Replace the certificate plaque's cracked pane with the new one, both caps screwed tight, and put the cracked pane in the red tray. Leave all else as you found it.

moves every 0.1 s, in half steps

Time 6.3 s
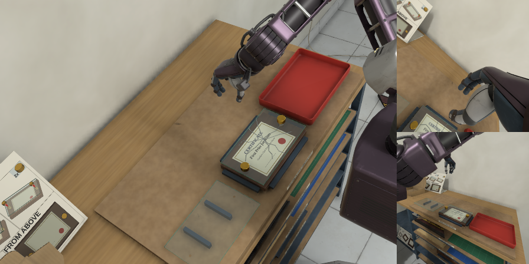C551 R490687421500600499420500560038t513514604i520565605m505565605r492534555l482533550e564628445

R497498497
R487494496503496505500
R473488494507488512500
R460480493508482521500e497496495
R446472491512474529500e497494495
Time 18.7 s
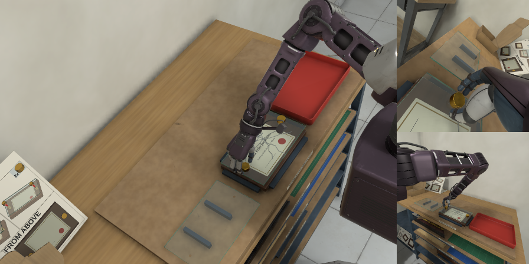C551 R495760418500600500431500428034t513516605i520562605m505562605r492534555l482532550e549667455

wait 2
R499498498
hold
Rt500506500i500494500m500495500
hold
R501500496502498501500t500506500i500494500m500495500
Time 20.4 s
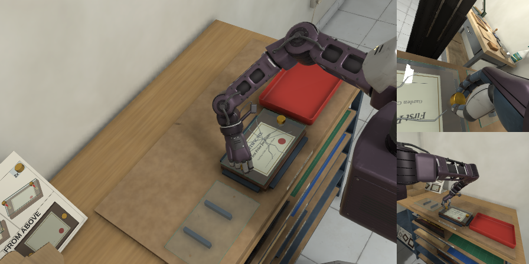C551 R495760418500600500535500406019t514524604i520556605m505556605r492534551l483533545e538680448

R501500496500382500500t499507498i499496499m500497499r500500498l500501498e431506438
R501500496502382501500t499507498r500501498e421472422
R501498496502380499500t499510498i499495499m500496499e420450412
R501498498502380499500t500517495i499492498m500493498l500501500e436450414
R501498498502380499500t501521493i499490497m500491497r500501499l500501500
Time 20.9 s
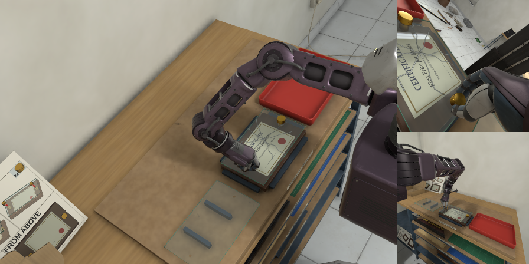C551 R495760418500600500598500483020t513523604i520555605m505556605r492535548l482534543e520674429

R502498499502382501500e479474465
R502498499500382500500t500519494l500501499e492482485
R502498499501380498500t500517495i499491498m500492498r499501499e503488503
R502498499502382501500t500515495i499493498m500493498e505492510
R501498498502382501500t500513496i499494498m500495498e509486513
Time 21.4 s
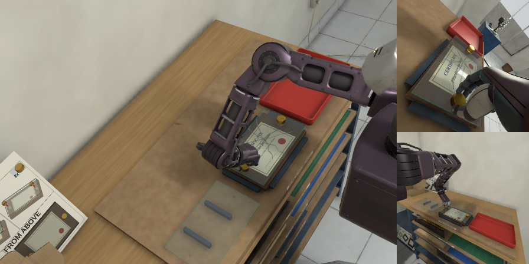C551 R495760418500600500565500576019t512523604i521554605m505555605r491536547l482535543e518670426

R501498498500380500500t500510498i499496499m500496499
R501498498500382500500t500508498i499497499m500497499e517476522
R502498499500384500500t500507498m500497499l500500501
R502500499500384500500i499497499r500500501e543496559
R501500498500382500500m500498499e567520584
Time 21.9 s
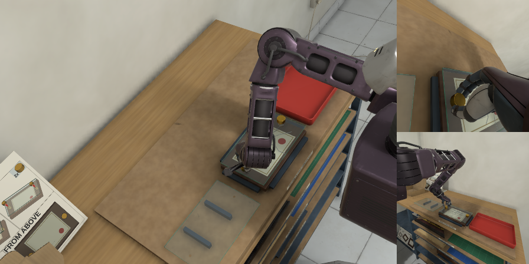C551 R495760418501600500466500594021t513522604i520555605m505556605r491536547l481535543e523665433

R501498498498384501500t500511498i499495499m500496499l501499501e585528594
R502498499498384501500t501516495i499492498m500493497e600528592
R501498498499384502500t501521493i499490497m499490496e612530587
R501500498499382502500t501519494m499491496r500500499l500500499e612530573
R500498500499408502500t501516495i499492497m499492497e581518545
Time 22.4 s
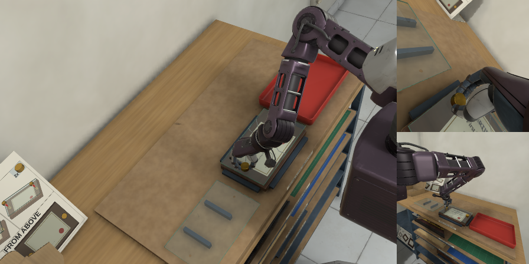C551 R495760418501600500402501519019t512524604i520555605m505556605r491536548l482534544e548672455

R500498500499452502500t501514496i499493498m500493498l500501499
Rt501513496
Rt500510498i499494499m501495499
Rt500508498i499495499
Rt500508498i499496499m500496498
Rt500507498
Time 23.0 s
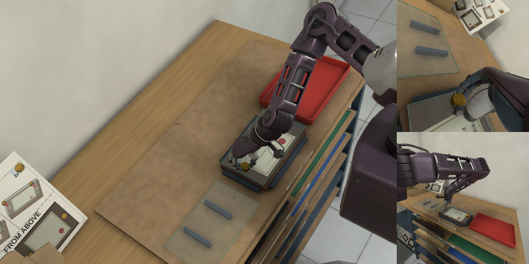C551 R495760418500600500400500497020t513523604i520555605m505556605r491536547l482535543e552672457

Rt500506499i499497499m500497499r500500501l500499501
R498498499
Rt500509498i499496499m500496499
hold
Rr500500499
Rt500510498l501501499
Rt500508498m500497499l500501499
R500500500500506500500t500503500i500499500m500499500l501500500
R498500499499520502500t500499500i500501500m500501500r500500501l500499501e508524507
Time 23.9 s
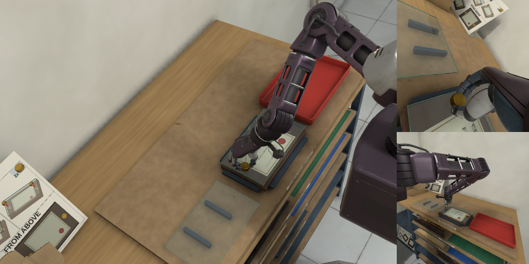C551 R495760418500600500400500501022t513522605i520556605m505556605r491536547l482535543e552673457

R499500498500556500500t500496500i500503500m500503500e513566504
R501500498500592500500t500495500i500506500m500506500
R503500497501614498500t501495499i500506500r500498502l500499502e444546469
R500502494501618498500t500497500r500498503l501498503e392482441
R498502493501618498500r500499506l501499504e365434412
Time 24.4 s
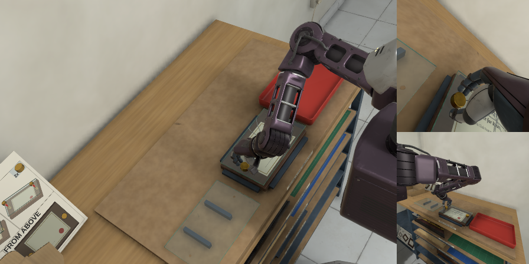C551 R495760418501600498427502569033t513516604i520562605m505562605r491534550l482533545e543682452

R498498499504618499500
R501496502504620499500l500500502e399436397
R502496501502622499500r500500502e431460417
R501496498502620499500l500500502e451484433
R501498498501620498500e467496451
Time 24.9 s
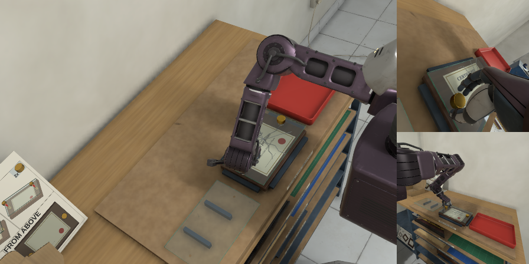C551 R495760418500600500533500594034t513516605i520562605m505562605r492534555l482533549e521670431

R501498498500618500500e475504464
R501500498500618500500e483508474
R501498498501618498500e492508485
R501498498500616500500e498514499
R501500496500616500500e508516515
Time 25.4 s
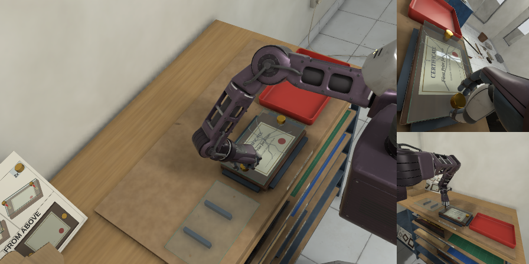C551 R495760418500600500598500518034t513516605i520562605m505562605r492534555l482533550e518671425

R501500498500618500500
R501500498500618500500e536528554
R501500498498616499500e551530569
R502498499498616501500e568524580
R502498499499618502500e578514581
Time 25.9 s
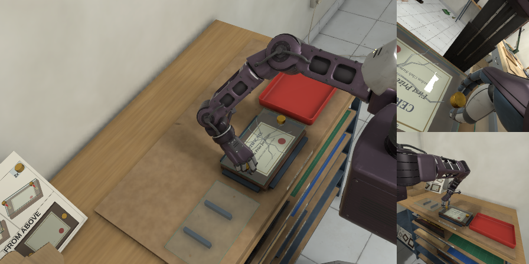C551 R494760418500600500565500424034t513516605i520562605m505562605r492534555l482533550e527677439

R502498499500616500500e588514578
R501498498500616500500
R501498496499616502500
R501496496499618502500
R502498494499616502500
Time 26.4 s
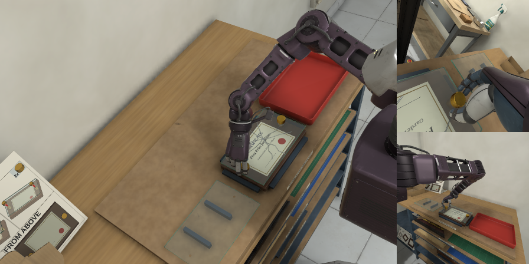C551 R495760418501600500476501403034t513516605i520562605m505562605r492534555l482533550e547675455

R502498494499608502500
R501496496499570502500
R501496496499528502500
hold
hold
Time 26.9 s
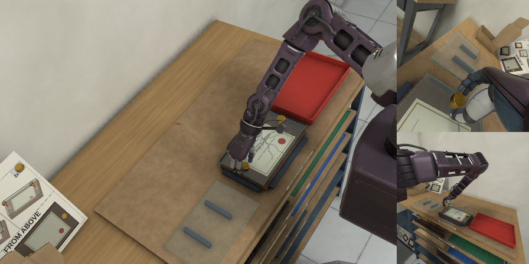C551 R495760418500600499431500428034t513516605i520562605m505562605r492534555l482533550e549667455

hold
Rt500506500i500495500m500495500
R499500498502498501500
Rt500506500i500495500m500495500
R501500498500496500500t500505499m500498499
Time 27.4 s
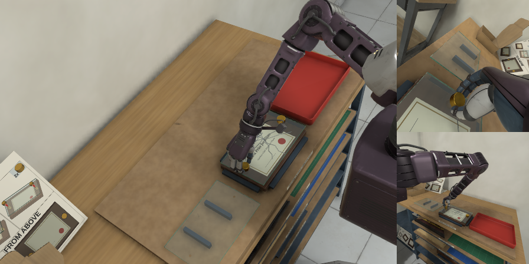C551 R494760418500600500431500427024t513521605i520557605m505557605r492534555l482533550e549667455

R501500496500490500500t501518495i499492498m500492497r500500498l500500499
R501500496500476500500t503531487i498485495m500486494l501500498
R499500496500442500500t504535483i498482493m499484493r500500497
R499498498500406500500t504531485i498484494m499486494l501501498
R501498498500386500500t503528488i498486496m499487495r500500498l501500498
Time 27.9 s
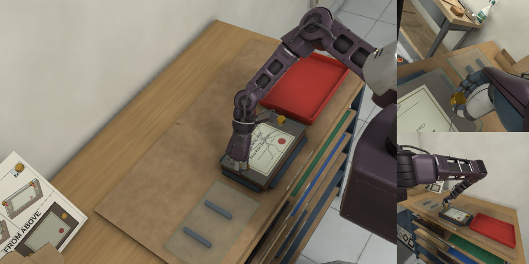C551 R495760418500600500474500403018t513525604i521556605m504555604r492534553l482533548e549675456

R499498496500382500500t502523491i498488497m501489496r500500498
R499498496500382500500t501517494i498490497m501491497r500500498l500500498
R501498496502382501500t500512496i499493498m501494498r500500498l500500498
R503500497502382501500t500508498i499494499m500496499r500500498e426508439
R501500496502382501500t500506499i499496499m500497499r500500498l500500498e421482427
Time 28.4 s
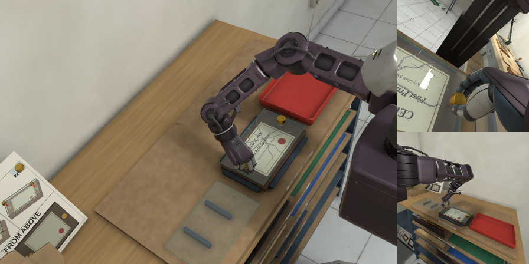C551 R494760418500600499570500429020t513523604i520556605m505555605r492534550l482533545e532682444

R501500498502384499500t500505499i499497499m500498499r500501498l500501499e419454414
R500498500502382499500t500505499i499498500m500499500r500501499
R500498500501384498500r500502500
R502500501500382500500t500509498i500495499m500496499
R502500501500384500500t501512497i499493498m500494498r500501500e486478475
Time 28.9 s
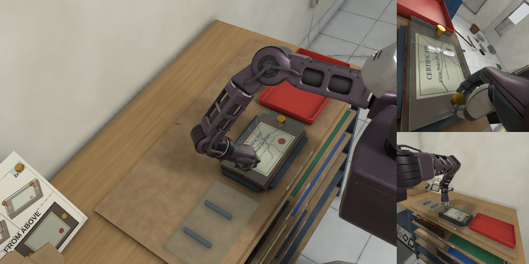C551 R494760418500600500597500525020t512523604i520556605m505556605r492535549l482534544e518672426

R502498501500384500500t501510497i500495498m500495498r500501499l500501499e501484498
R502500501500384500500t501509498i499497499m501496499e507488510
R500498500501384502500t500508498m501497499e510488515
R501498498501384502500t500511497
R501498498499384502500t500512497i500496499m500496498r499500499
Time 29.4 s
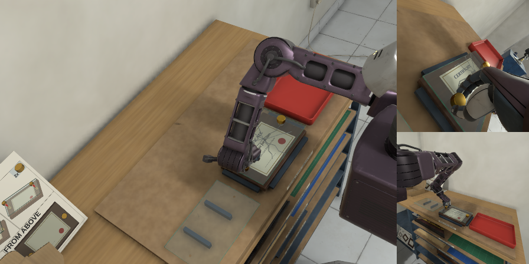C551 R495760418500600500527500596020t513522604i519555605m505555605r492536548l482535543e519668427

R501498498500384500500
R501500498500384500500e533490545
R501500498500382500500e559520582
R500498500499382502500e581532599
R500498500499384502500t500512497i499494499m500494498e595530597
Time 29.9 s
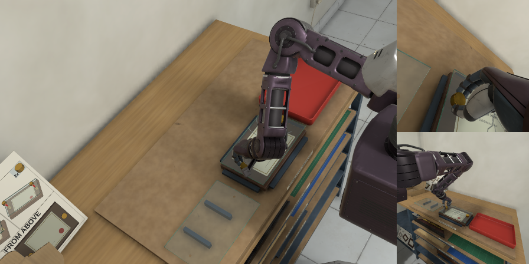C551 R495760418501600500431501572020t513523604i520556605m505555605r491536547l482535543e530667441

R499498498499384502500e610534593
R499498498499384502500i499494498e612530579
R500498500499390502500t501511497e600524558
R498498499499430502500t501509498i499496499m500496499
R498498499499472502500t501507498i499496499
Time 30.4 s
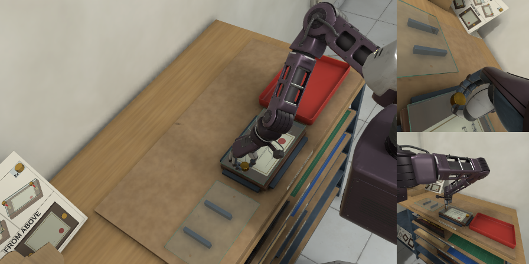C551 R495760418500600501400500499020t513524604i520556605m505556605r491536547l482535543e552672457

R499498498t500509498i499495499m500495499
hold
Rt500509498i499496499
R499498498498504499500t500505499i500498500m500498499e509510505
R499498498500510500500t500500499i500501500m500501500e509516505
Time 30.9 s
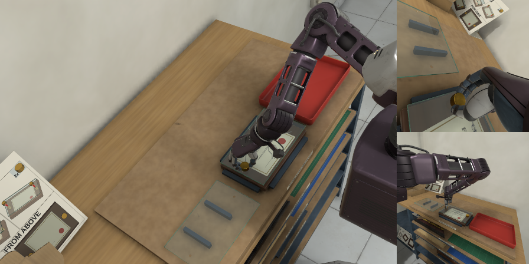C551 R495760418500600500400500499021t513522605i520556605m505555605r491536547l482535543e553673458

R499498498499536502500t500498500i500502500m500503500
R499500498500576500500t500496500i500505500m500504500e501570498
R499500498500600500500t500495500i500506500m500506500r500500501l500500501
R501500498501602498500t501495500r500499504l500499503
R500502494501596498500t500497500r500499503e406478450
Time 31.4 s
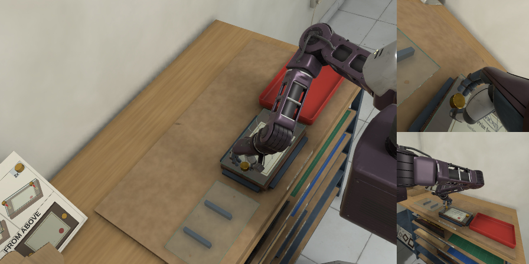C551 R495760418500600499423501564033t513516605i520562605m505562605r491535549l481534545e550686455

R502502494501600498500t500499500r500498505l501498505e367416419
R499498502504612499500r500500503
R499496502504620499500e398430399
R500496500502620499500r500500502e426458412
R502496501502620499500l500500501e451478433
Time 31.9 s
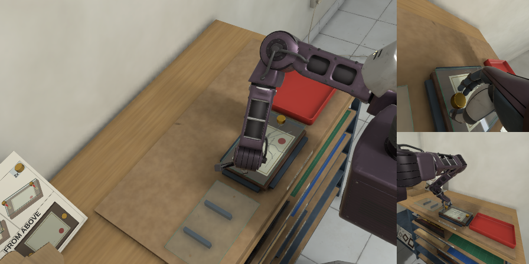C551 R495760418500600499511501599034t513516605i520563605m505562605r491535554l482533549e523670434

R500498500501620498500e467494451
R501498498501620498500r500500501e476500462
R499498498500618500500e481504472
R499500498500618500500e490510485
R500500500500618500500e497514497
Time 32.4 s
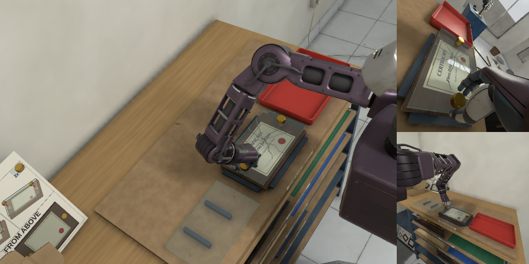C551 R494760418500600500592500539034t513516605i520563605m505562605r491534555l482533550e518670425

R501498498500616500500
R501498498500616500500r500499501e518516530
R502498499500618500500e534524554
R501500498500616500500e547526568
R502500499498618499500e568530580
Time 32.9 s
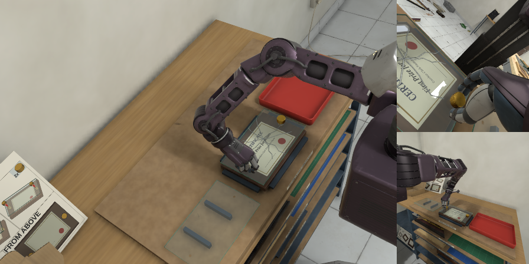C551 R494760418500600501580500441034t513516605i520563605m505562605r491533556l482533550e524676435

R502498499498616501500e574520580
R502498499499616502500e584510577
R501500496499618502500
R501498496499618502500
R501500496499616502500e579486550
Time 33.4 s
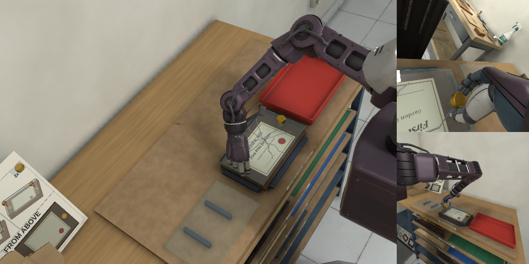C551 R495760418501600500500500400034t513516605i520563605m505562605r491533556l482533550e543676452

R501498496499618502500
R502496494499612502500
R501494496499576502500
hold
hold
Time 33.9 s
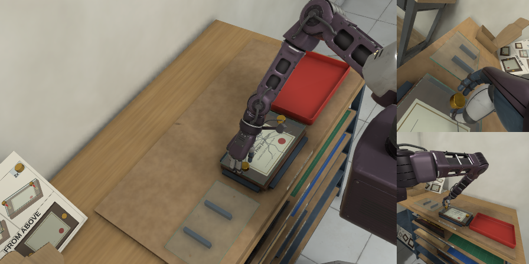C551 R494760418500600500431500428034t513516605i520563605m505562605r491533556l482533550e549667455

R501500498
hold
Rt500505500i500495500m500495500
hold
R501500498t500505500i500495500m500495500
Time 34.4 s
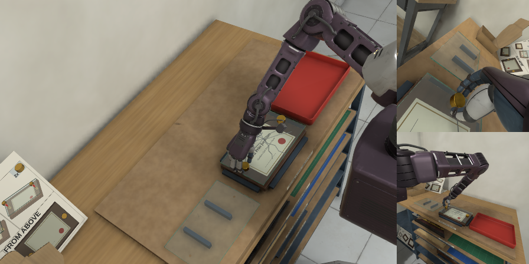C551 R495760418500600500431500427026t513520605i520558605m505558605r491533556l482533550e549667455

R501500498500498500500i500498500m500499500
R501500498500494500500t500509498i499495499m500496499r500500499
R501500498500486500500t502523493i498489497m500489496r500500498l501500498
R499500496500464500500t504535483i498482493m499483492r500500497
R499498496500428500500t504535483i498481493m499483492
